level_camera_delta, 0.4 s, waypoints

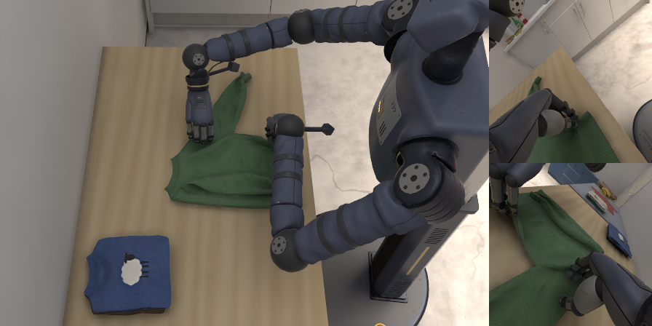R -54 1303 944, 1 100 0, 13 0 -99, 35, tips 15 22 124, 21 72 126, 4 72 125, -13 73 121, -28 75 109. L 169 1298 908, 0 100 -4, 3 -4 -100, 0, tips 16 -44 125, 22 -57 127, 2 -47 126, -13 -47 121, -28 -49 109. Base. Camera 1327, 4 84 54, 100 -4 0

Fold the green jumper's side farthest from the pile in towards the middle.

R500502500500500500501t500500500i500500500m500500500r500500500l500500500 L500500500502500500500t502470487i497520492m502508496r500500500l500500500 B500500500
